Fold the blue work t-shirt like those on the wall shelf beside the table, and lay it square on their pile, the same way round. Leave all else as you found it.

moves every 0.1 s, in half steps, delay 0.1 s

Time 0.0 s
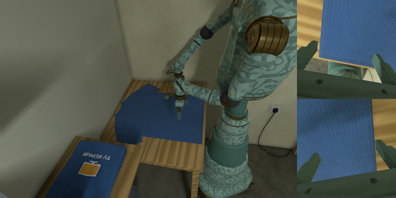C540 R530732546499600500526500597110e583630565 L524719467501600500526500597110e577654419

hold
Le488500488
Le468498469
Le455496457
Le449492455
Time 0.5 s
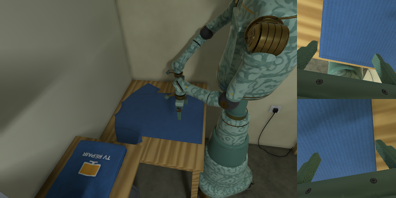C540 R530732546499600500526500597110e583630565 L524719467500600500526500597110e574653416

Le445486457
Le443482461
L502500498e441478465
L500498496e442476469
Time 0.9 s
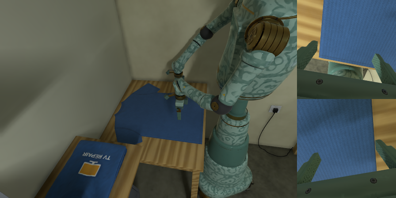C540 R530732546499600500526500597110e583630565 L524719467500600500526500597110e562651408

L490482486500498500500e461480467
L482462474502496502500e479488464
L477450466502496504500
L475446464500496506500
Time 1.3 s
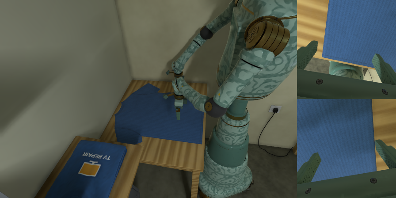C540 R530732546500600500526500597110e583630565 L522714463499600500524500597110e554647401

L473446462500494506500
L471444460500494504500
L469444457502494504500
L469442455502494506500
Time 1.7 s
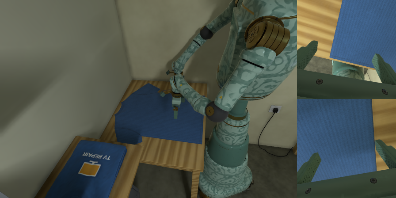C540 R530732546499600500526500597110e583630565 L515701454494600501520500598110e551644390

L469442453500494506500
L467440453500494506500
L467440451500494506500
L467442449500494506500
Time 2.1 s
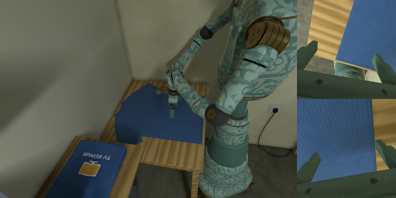C540 R530732546499600500526500597110e583630565 L508688444489599502516500599110e549640381

L465440447500494506500
L463440447502494506500
L463440447502492506500
L465442445500492506500
